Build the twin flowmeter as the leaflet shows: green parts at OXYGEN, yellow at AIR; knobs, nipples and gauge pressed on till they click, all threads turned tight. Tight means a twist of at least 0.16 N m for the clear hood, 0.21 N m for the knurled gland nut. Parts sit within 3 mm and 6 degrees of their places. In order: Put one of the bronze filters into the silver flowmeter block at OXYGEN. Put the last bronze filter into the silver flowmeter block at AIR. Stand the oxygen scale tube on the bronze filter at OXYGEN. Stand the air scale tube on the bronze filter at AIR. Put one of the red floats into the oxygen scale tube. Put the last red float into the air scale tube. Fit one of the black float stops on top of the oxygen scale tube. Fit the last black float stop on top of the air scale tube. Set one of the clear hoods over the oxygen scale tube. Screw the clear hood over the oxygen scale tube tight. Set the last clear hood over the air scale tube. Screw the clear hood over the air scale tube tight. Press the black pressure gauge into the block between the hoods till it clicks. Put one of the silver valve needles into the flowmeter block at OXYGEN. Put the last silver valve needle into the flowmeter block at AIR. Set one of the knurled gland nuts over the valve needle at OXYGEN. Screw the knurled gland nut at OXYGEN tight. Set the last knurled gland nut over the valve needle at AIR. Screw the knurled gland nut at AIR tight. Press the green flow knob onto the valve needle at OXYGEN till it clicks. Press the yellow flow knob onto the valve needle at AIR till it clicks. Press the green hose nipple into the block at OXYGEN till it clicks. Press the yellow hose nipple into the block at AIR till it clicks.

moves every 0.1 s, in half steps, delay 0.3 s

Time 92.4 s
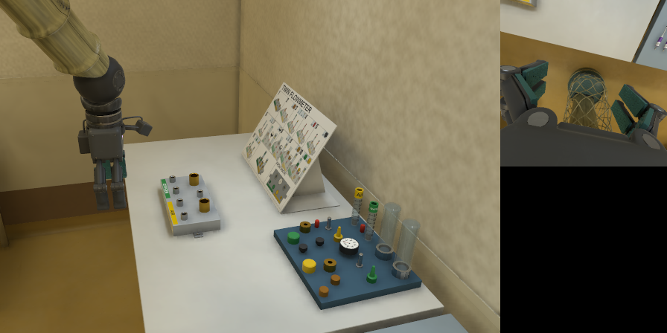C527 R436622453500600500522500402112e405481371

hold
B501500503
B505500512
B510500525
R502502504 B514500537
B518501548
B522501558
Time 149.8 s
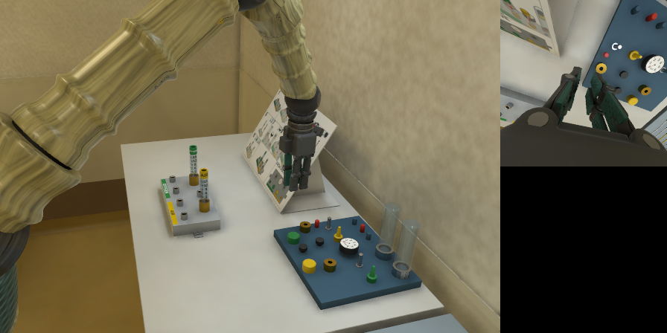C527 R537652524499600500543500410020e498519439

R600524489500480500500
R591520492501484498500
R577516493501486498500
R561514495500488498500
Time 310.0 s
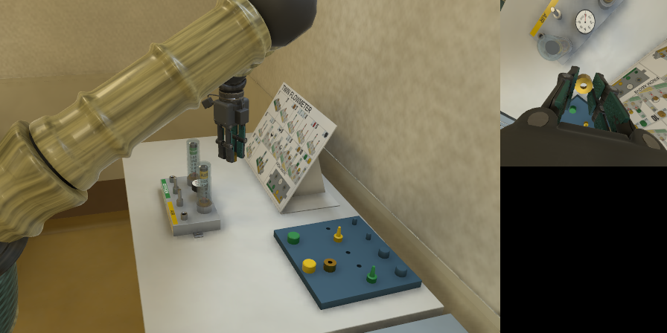C527 R488637538500600500567500574027e510528431

R418486533500464500500e472504544
R431496528500466502500
R444506522500470502500
R457514517500476500500
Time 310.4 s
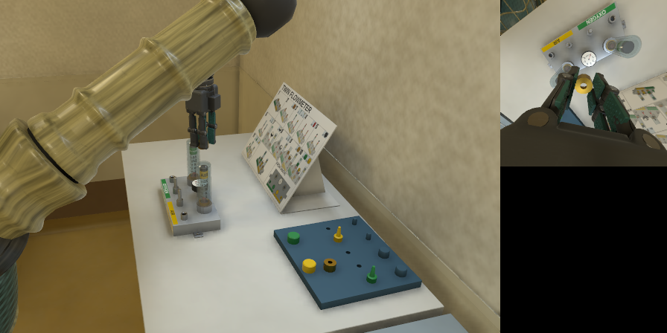C527 R468632546501600500543500590027e503527441

R465524515500482500500
R467546515500490502500
R468568512e491534537
R481578507e496540534
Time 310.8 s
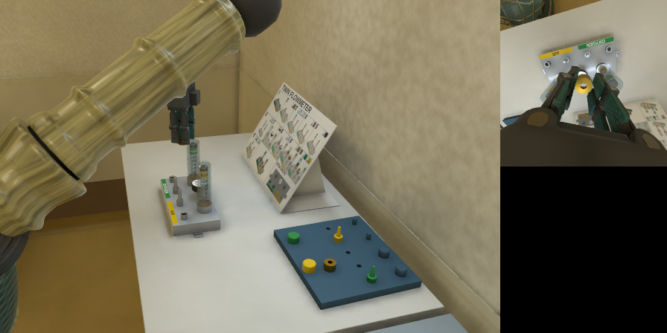C527 R456633552500600500521500598027e498529449

R492576502e499536527
R498562499e501530518
R498548499e501524514
R500534498e500518510
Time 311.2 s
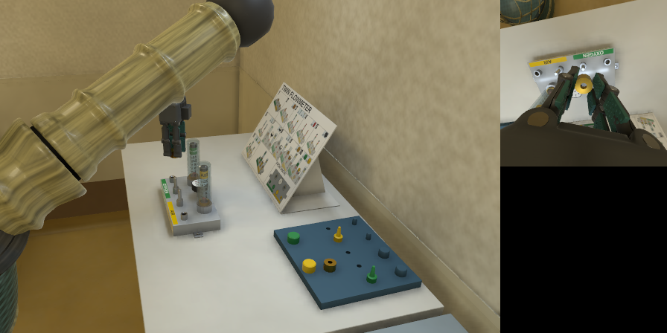C527 R450646554500600500516500599027e496536457

R500520500e500510506
R500508500e499504504
Re499500502
R498500500
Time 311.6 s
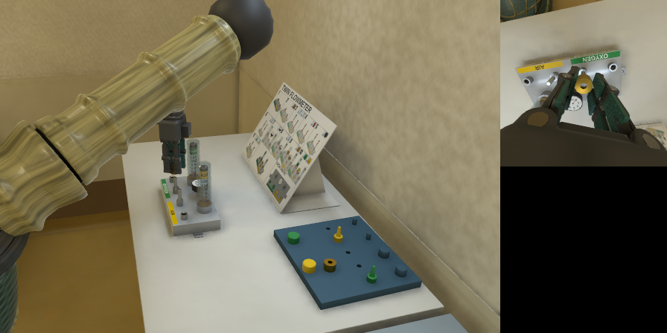C527 R449658554500600500517500599027e496542460

hold
hold
hold
hold
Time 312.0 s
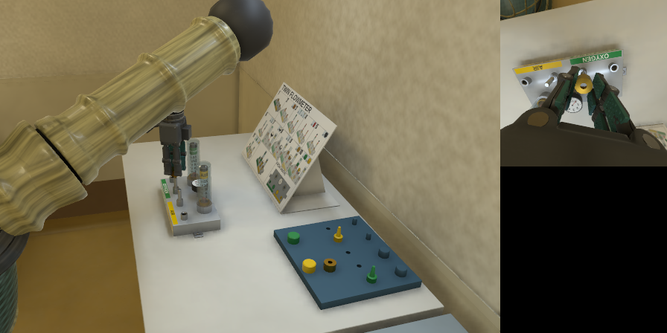C527 R449659554500600500517500599027e496542461

R498506499
R497516497
R497520497
R500518498
R500518500
R500518500
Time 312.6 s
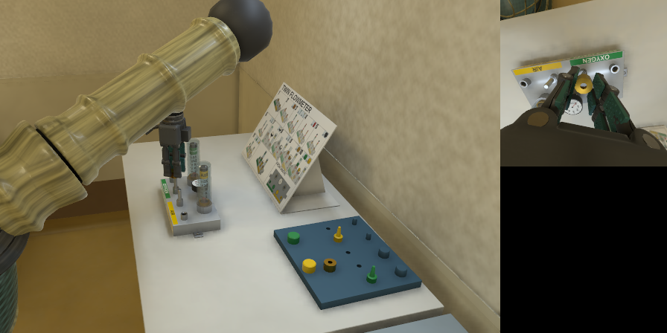C527 R449661554500600500517500599027e496543461

R500516500e503512503
R500512500e505514503
R500508500
hold
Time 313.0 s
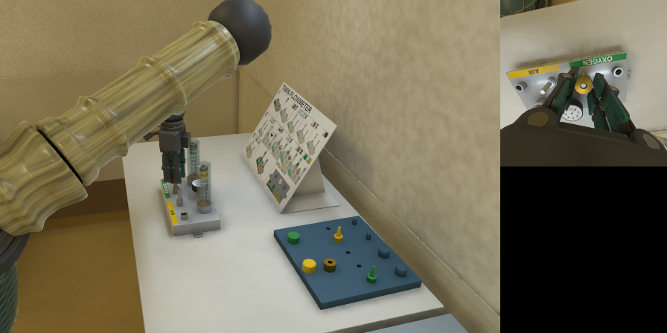C527 R449665554500600500517500599027e496545463

hold
hold
R500508500
R500516500
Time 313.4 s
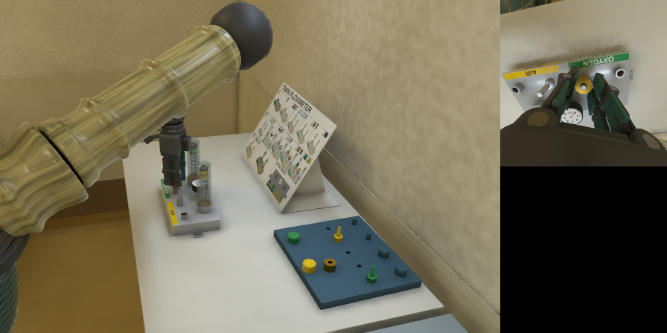C527 R449667554500600500517500599027e496547463

R500522500
R500520500
R498516499
R498512500500508500500
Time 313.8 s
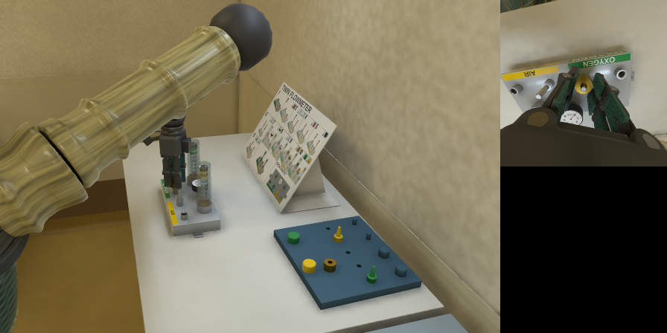C527 R449669554500600500517500599026e496547464

R498508499500546500500e485490508
R498508499500586500500e476478510
R498510499500604500500e467470515
R498510499500608500500e461466516
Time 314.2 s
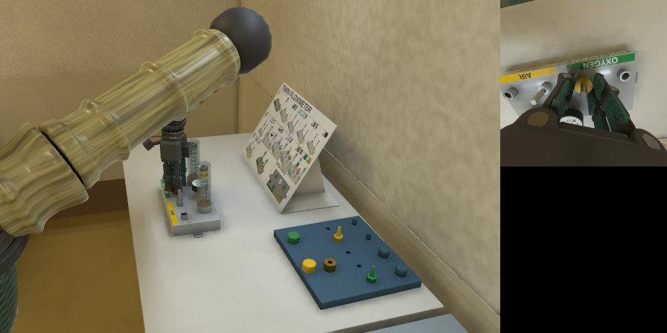C527 R449672554500600500519500598027e496549465

R498510499500610500500e455464519
R498510499498610500500e451462518
R498510499498610500500e447464519
R497510497498610500500e445468520
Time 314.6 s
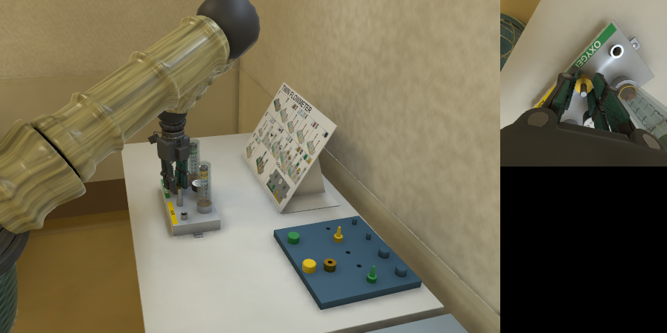C527 R449672554500600501579500561027e490542467

R497510497498610500500e441468521
R497510497498610500500e437468522
R497510497498610500500e434472523
R497510497498610500500e432474523
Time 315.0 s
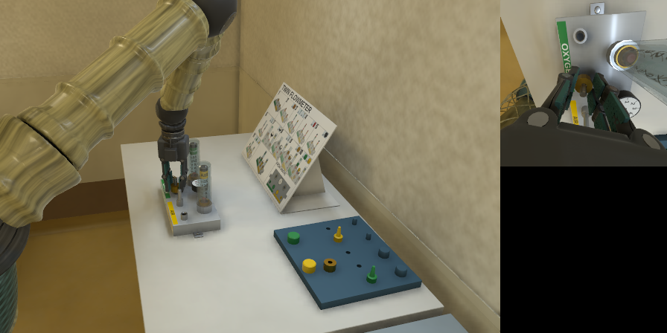C527 R449672554500600500599500483027e479533471

R497510497498608500500e430478524
R497512497498610499500e427480522
R497512497498610499500
R497512497498610499500
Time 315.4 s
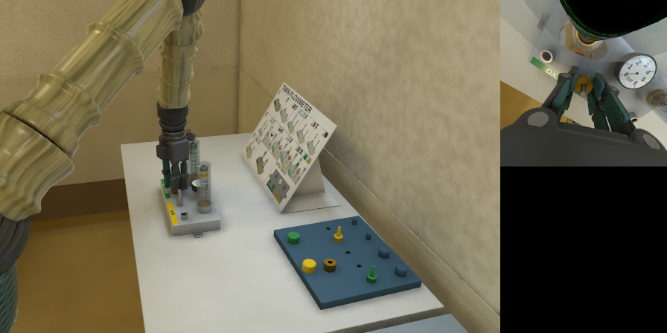C527 R449672554499600500554501416027e465526474

R497512497498610499500e423492523
R497512497498602499500
R497512497498564500500
hold
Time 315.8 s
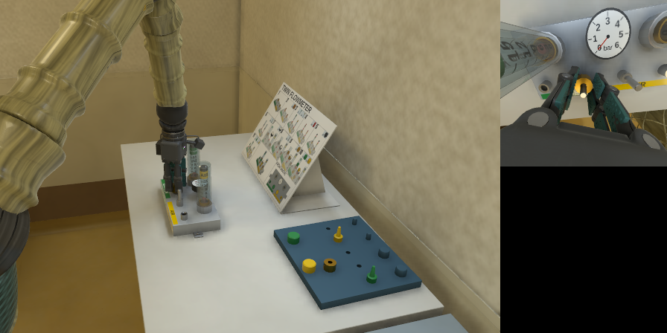C527 R449672554499600500475500403027e450521479

hold
R497512497498500500512
hold
hold
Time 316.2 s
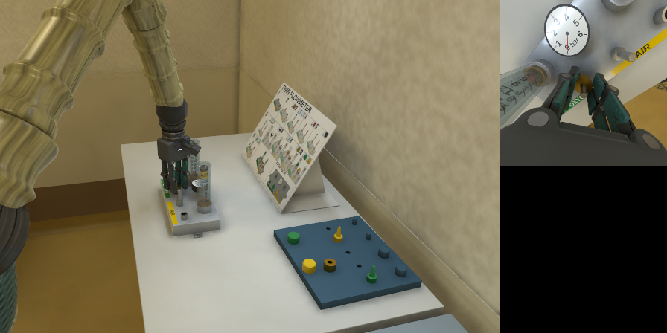C527 R449672554500600501433500426027e441519481

hold
R500498500500494500500
R500498500500458500500
R500498500500420500500
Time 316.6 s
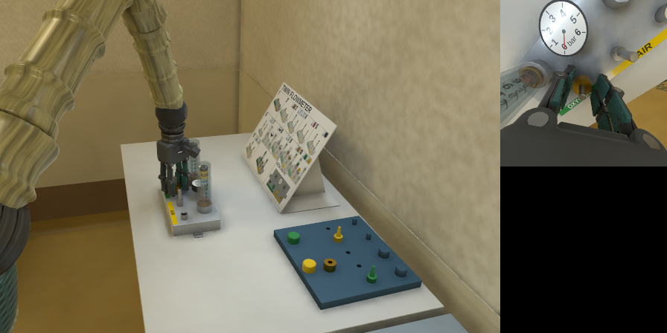C527 R449674554500600500433500426039e441520481

R500498500500406500500e564510484
R500498500500402500500
R500498500500402500500
R500498500500402500500e568520483
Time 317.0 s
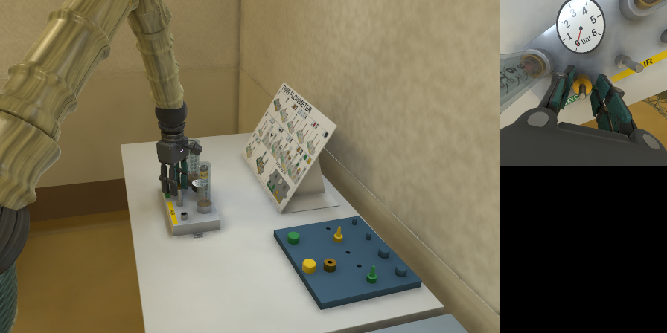C527 R449673554500600500459500409039e446521480

R500498500500402502500
R500500500500402502500
R500498500500402500500e560528485
R498498500500402500500
